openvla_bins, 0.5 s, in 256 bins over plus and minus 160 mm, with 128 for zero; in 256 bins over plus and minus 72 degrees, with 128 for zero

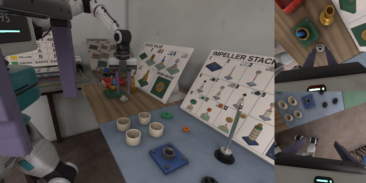R -122 24 206, -2 92 38, 3 38 -92, 128. L -69 -1 736, -2 92 38, 100 0 5, 40. Base. Camera 330, 2 -92 -38

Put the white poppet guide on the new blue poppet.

128 128 128 128 128 128 255 128 138 132 128 128 128 80 128 128 128
